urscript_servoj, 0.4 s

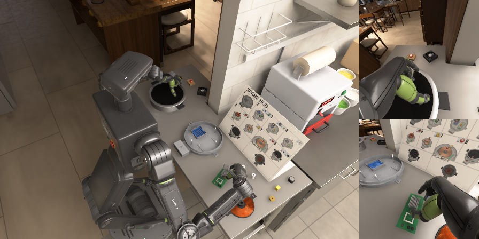R joints -9 51 11 108 88 -67 -5, 381 -302 51, -16 50 -85, 95 32 1, 30, tips 15 16 124, 15 78 125, 6 43 74, -10 40 66, -21 39 60. L joints 10 57 -15 132 32 -79 83, 440 271 116, 22 -36 -91, -85 -53 0, 47, tips 15 -4 125, 15 -89 125, 6 -44 74, -10 -40 66, -21 -39 60. Torso joints 459. Base. Camera -174 -710 1205, 35 54 -76, 85 -52 2
servoj([-0.1628, 0.8815, 0.1889, 1.8834, 1.5323, -1.1762, -0.0879]) # right
rq_move(175) # right
set_thumb([0.015, 0.016, 0.124]) # right
set_index([0.015, 0.078, 0.125]) # right
set_middle([0.006, 0.043, 0.074]) # right
set_ring([-0.010, 0.040, 0.066]) # right
set_little([-0.021, 0.039, 0.060]) # right
servoj([0.1830, 0.9962, -0.2563, 2.3097, 0.5670, -1.3753, 1.4461]) # left
rq_move(129) # left
set_thumb([0.015, -0.004, 0.125]) # left
set_index([0.015, -0.089, 0.125]) # left
set_middle([0.006, -0.044, 0.074]) # left
set_ring([-0.010, -0.040, 0.066]) # left
set_little([-0.021, -0.039, 0.060]) # left
set_torso([0.459])
set_base([0.000, 0.000, 0.0000])

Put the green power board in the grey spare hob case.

servoj([-0.1450, 0.8708, 0.1627, 1.8621, 1.5238, -1.1703, -0.1039]) # right
rq_move(174) # right
set_thumb([0.015, 0.015, 0.124]) # right
set_index([0.016, 0.078, 0.125]) # right
set_middle([0.006, 0.043, 0.075]) # right
set_little([-0.021, 0.039, 0.059]) # right
servoj([0.1825, 0.9949, -0.2578, 2.3098, 0.5645, -1.3755, 1.4466]) # left
rq_move(128) # left
set_index([0.015, -0.090, 0.125]) # left
set_little([-0.021, -0.039, 0.059]) # left
set_base([0.000, 0.000, -0.0001])
